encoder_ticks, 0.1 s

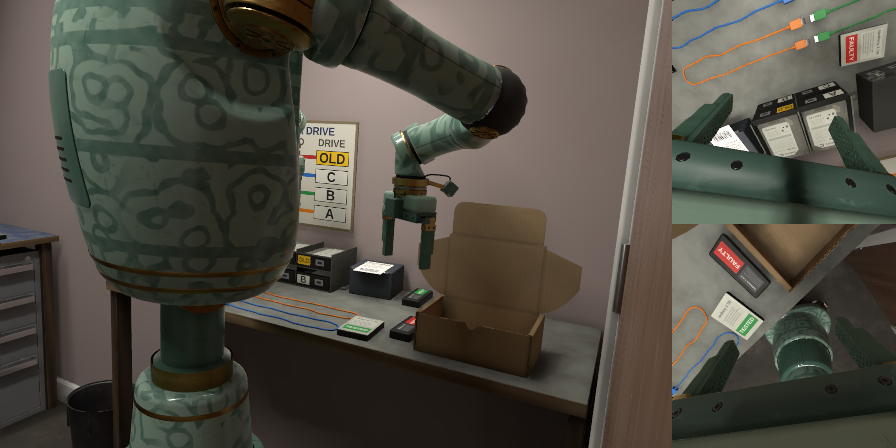R joints 75 8 -98 85 -134 93 -129, 411 13 192, 0 0 -100, 0 -100 0, 110. L joints 15 78 -25 110 106 -100 56, 347 453 242, 0 0 -100, 0 100 0, 110. Torso joints 480. Base. Camera -196 -794 410, 48 86 -16, 88 -48 5
2906,2144,929,3014,526,3111,584,110,2220,2935,1765,3297,3254,906,2680,110,480,0,0,2048

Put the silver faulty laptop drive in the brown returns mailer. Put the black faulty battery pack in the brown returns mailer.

2906,2145,929,3015,526,3110,584,110,2221,2935,1765,3298,3253,905,2683,110,480,-3,10,2033
